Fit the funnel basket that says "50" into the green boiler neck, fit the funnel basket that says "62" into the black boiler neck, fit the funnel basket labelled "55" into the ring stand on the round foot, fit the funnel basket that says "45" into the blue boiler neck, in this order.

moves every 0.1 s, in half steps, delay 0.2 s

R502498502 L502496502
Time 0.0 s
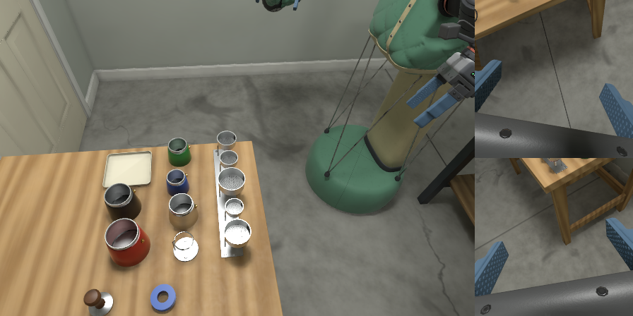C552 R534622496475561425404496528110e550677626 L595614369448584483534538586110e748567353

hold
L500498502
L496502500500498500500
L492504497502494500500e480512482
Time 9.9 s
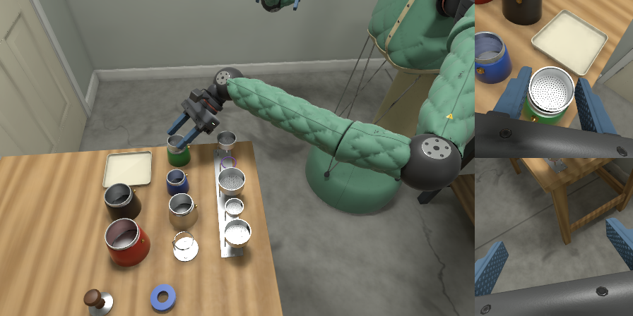C552 R534622497475561425404496528110e549677626 L461671395431557456446499584049e603626348

L502504502500500500500
L502498502
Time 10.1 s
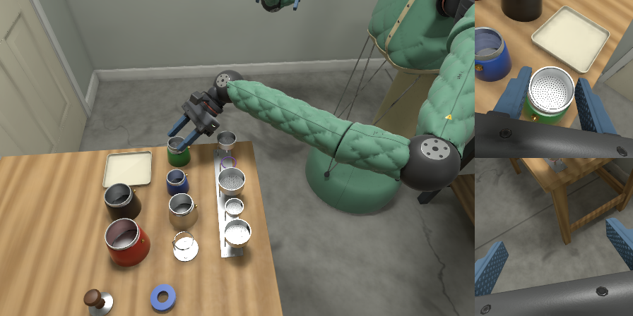C552 R534622497475561425404496528110e549677626 L461672395431557456446500584049e604627348

hold
hold
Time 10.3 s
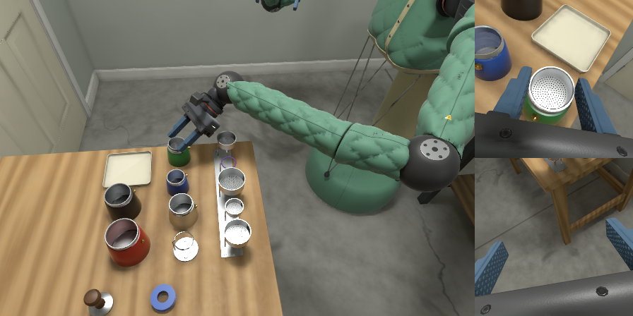C552 R534622496475561425404496528110e549677626 L461672395430557456446500584049e603627349

hold
L502496502500500500500
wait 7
L502496502500500500510
L502496502500500500509
hold
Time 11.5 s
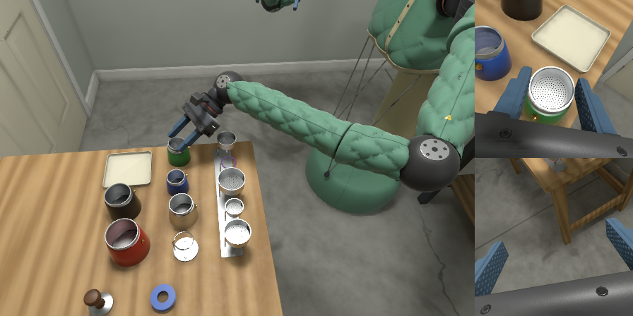C552 R534622497475561425404496528110e549677626 L461672395431557456446500584049e603627349

hold
hold
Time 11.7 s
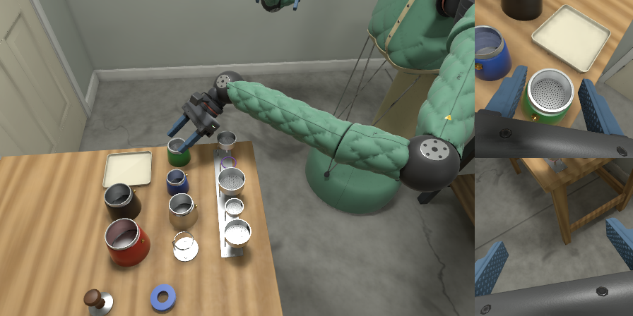C552 R534622497475561425404496528110e549677626 L461672395431557456446500584058e603627349

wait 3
L504472500
L509450491
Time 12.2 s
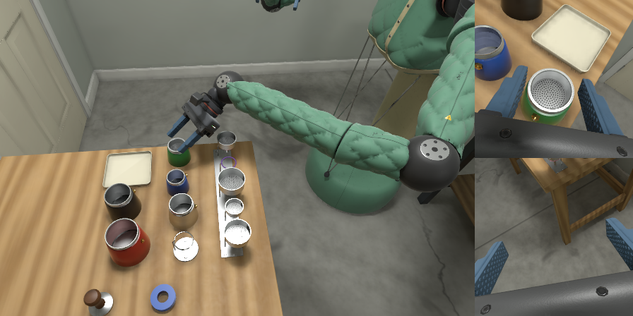C552 R534622497475561425404496528110e549677626 L461672395431557456446500584058e604627348

L528454465
L549470439500500500514
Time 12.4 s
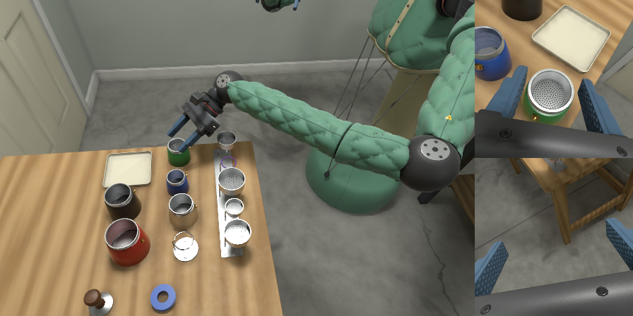C552 R534622496475561425404496528110e549677626 L461670395431557456446500584058e604626348

L561478422e567480461
L563484420500500502500
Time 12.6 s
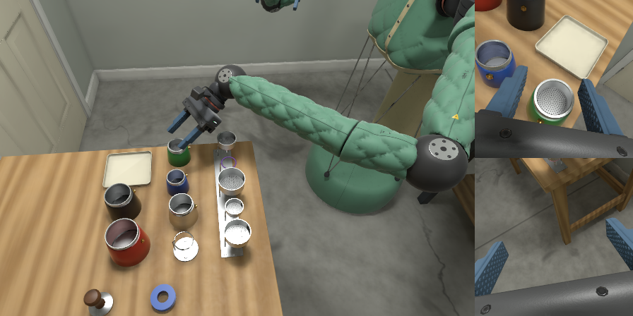C552 R534622497475561425404496528110e549677626 L465664390431557456446500584058e611623343

L561484420
L559486424
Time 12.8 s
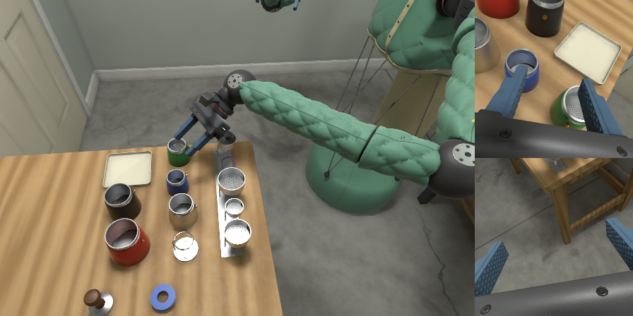C552 R534622496475561425404496528110e549677626 L472663381430557456446500584070e621621338

L561484422
L563486420e571480476
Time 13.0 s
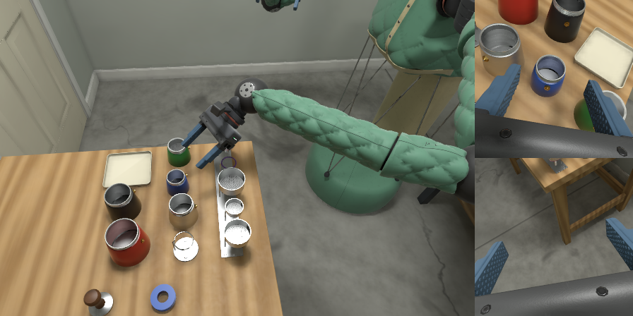C552 R534622496475561425404496528110e550677626 L476662374430556456446499584072e625620336

L563486420e573478478
L563484420498500502500e572484482
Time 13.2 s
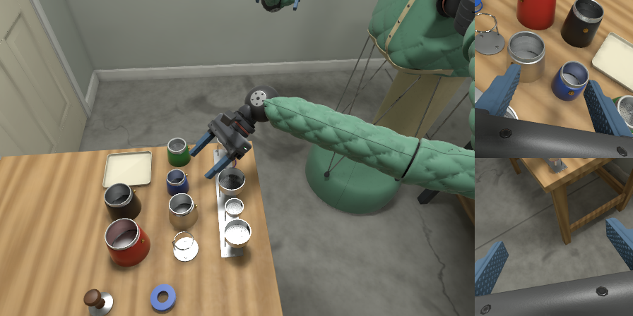C552 R534622497475561425404496528110e550677626 L484660364430556456446499584072e639617331

L561484422e572482484
L561486420
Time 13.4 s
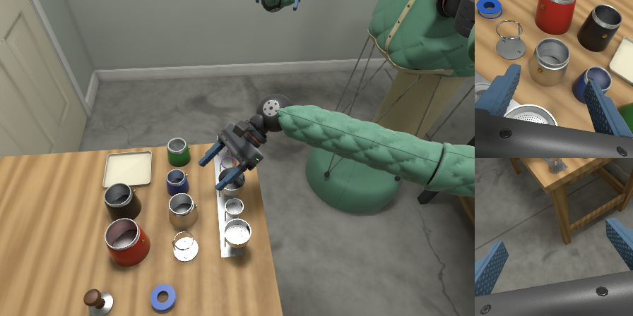C552 R534622496475561425404496528110e550677626 L489659357430556456446499584072e643615330

L561486422
L558490428
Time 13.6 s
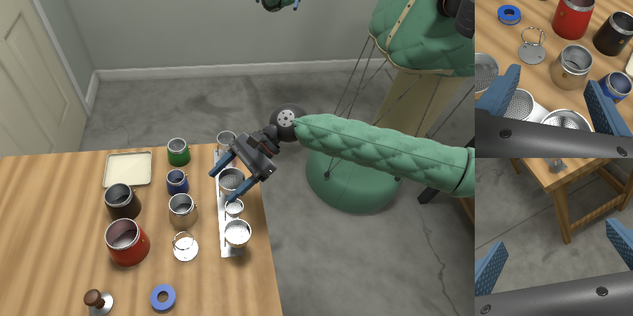C552 R534622496475561425404496528110e550677626 L498658346430555455446500584072e657612327

L544498447500498502500
L528504467
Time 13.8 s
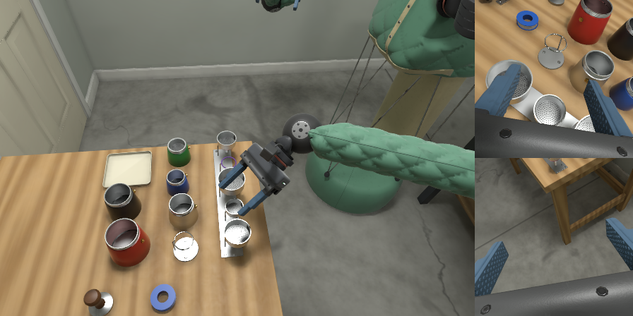C552 R534622496475561425404496528110e550677626 L504657337430555455446500584072e666610326

L514504483
hold
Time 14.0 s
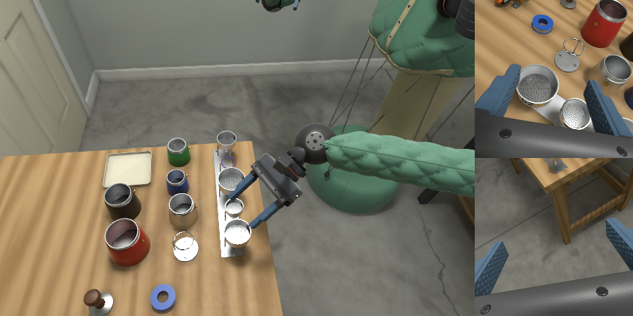C552 R534622497475561425404496528110e550677626 L508657332430555455446499584072e669609326

hold
L502496502
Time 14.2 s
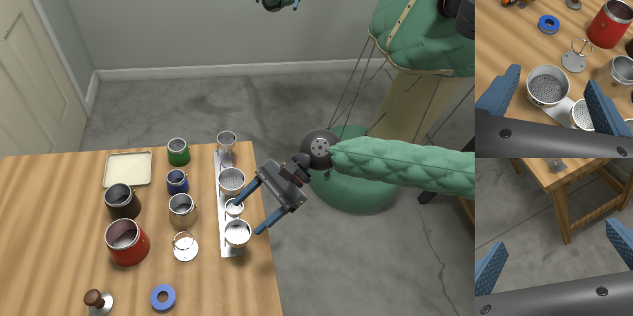C552 R534622496475561425404496528110e550677626 L509658330430555455445499584072e670609326

L500498500
L492510495498502500500
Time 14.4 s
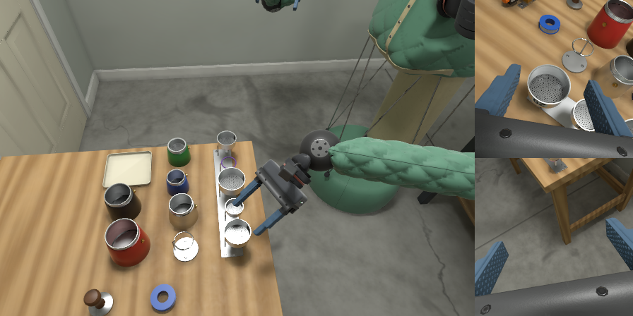C552 R534622496475561425404496528110e550677626 L509658330430555455445499584072e670609326

L483524490
L481528490
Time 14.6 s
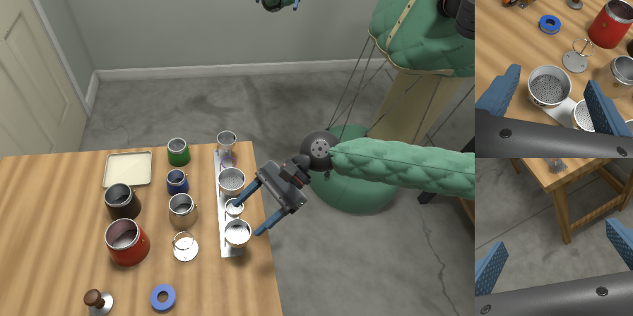C552 R534622497475561425404496528110e550677626 L508659329429555455446500584072e669610326

L485526492498500500500
L490524495
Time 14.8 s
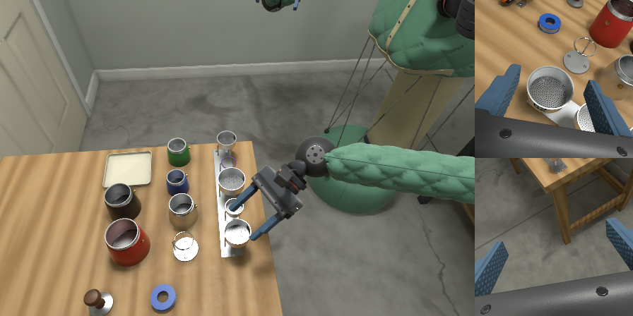C552 R534622496475561425404496528110e550677626 L506663328429555455446500584072e667611326

L494520499
L498510500
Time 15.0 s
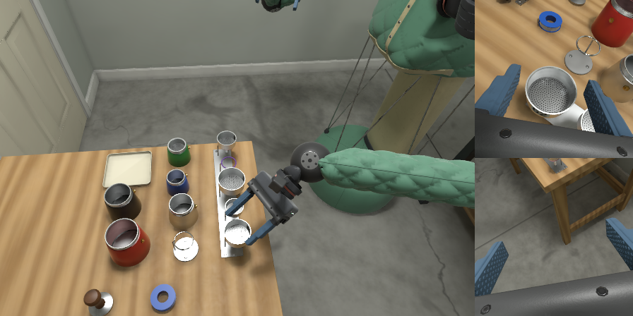C552 R534622496475561425404496528110e550677626 L505666327429554454446501584072e666612326

hold
hold
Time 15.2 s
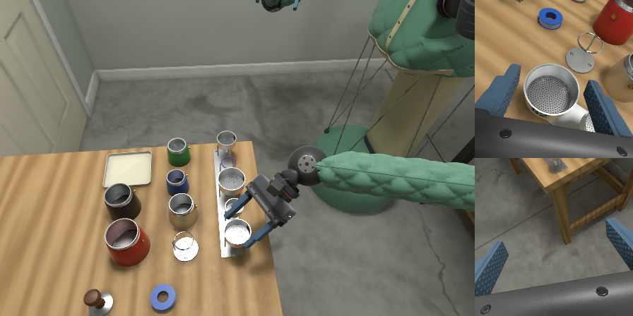C552 R534622496475561425404496528110e550677626 L504668327429554454446501584072e665613327

L502494502500500500486
hold
hold
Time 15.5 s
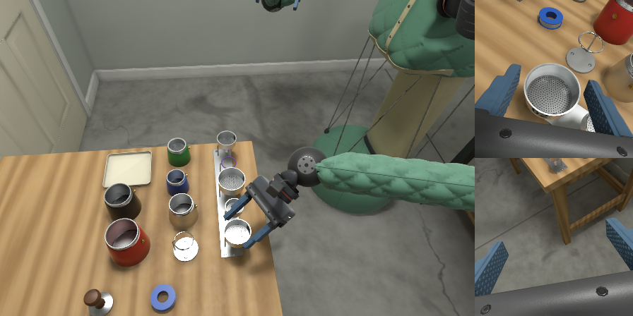C552 R534622497475561425404496528110e550677626 L504668327429554454446501584072e665613327

hold
hold
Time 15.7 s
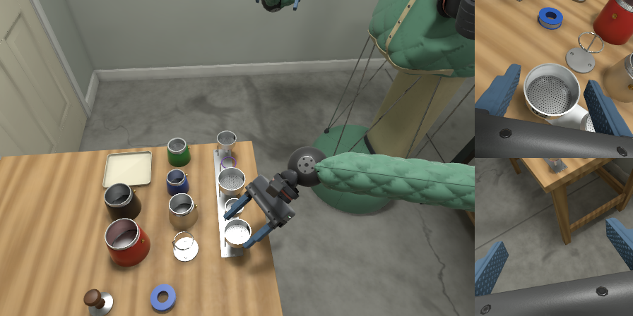C552 R534622497475561425404496528110e550677626 L504668327429554455446501584072e665613327

hold
hold
hold
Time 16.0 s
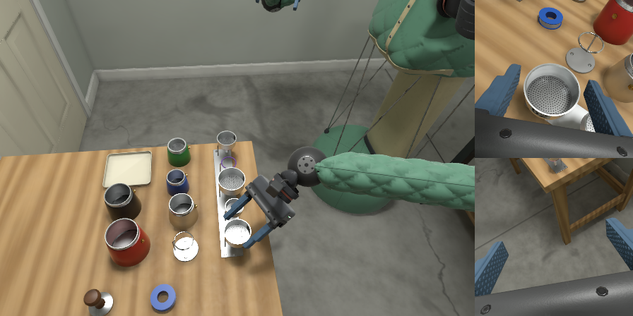C552 R534622497475561425404496528110e550677626 L504668327429554455446501584062e665613327

hold
L502496502500500500496
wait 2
L502468502
L498442504e494490499
